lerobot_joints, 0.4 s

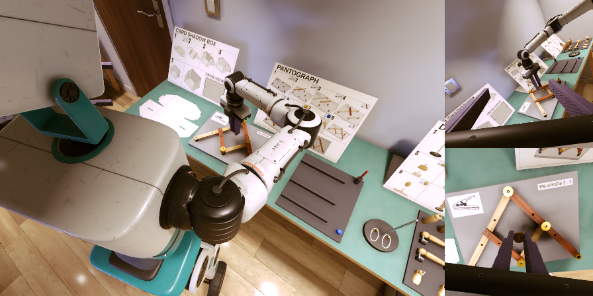R joints 77 27 -92 80 80 -81 -95, 518 -134 99, 0 0 -100, -52 -86 0, 21. L joints -20 43 47 131 -59 73 -62, 355 250 393, 49 -85 -19, -85 -42 -32, 128. Torso joints 396. Base. Camera -57 -305 835, 52 22 -82, 32 -95 -4
{"right_j1.pos": 77.4, "right_j2.pos": 26.7, "right_j3.pos": -91.6, "right_j4.pos": 80.0, "right_j5.pos": 80.1, "right_j6.pos": -80.9, "right_j7.pos": -94.8, "right_grip.pos": 16, "left_j1.pos": -19.9, "left_j2.pos": 42.5, "left_j3.pos": 47.1, "left_j4.pos": 130.6, "left_j5.pos": -58.5, "left_j6.pos": 73.2, "left_j7.pos": -62.2, "left_grip.pos": 100, "t1.pos": 396.1, "forward.pos": 0.0, "left.pos": 0.0, "turn_left.pos": 0.0}

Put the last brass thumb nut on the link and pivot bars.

{"right_j1.pos": 79.4, "right_j2.pos": 17.0, "right_j3.pos": -93.5, "right_j4.pos": 72.9, "right_j5.pos": 81.8, "right_j6.pos": -80.8, "right_j7.pos": -120.2, "right_grip.pos": 10, "left_j1.pos": -19.8, "left_j2.pos": 42.6, "left_j3.pos": 47.2, "left_j4.pos": 130.6, "left_j5.pos": -58.4, "left_j6.pos": 73.1, "left_j7.pos": -62.1, "left_grip.pos": 100, "t1.pos": 395.6, "forward.pos": 0.0, "left.pos": 0.0, "turn_left.pos": 0.0}
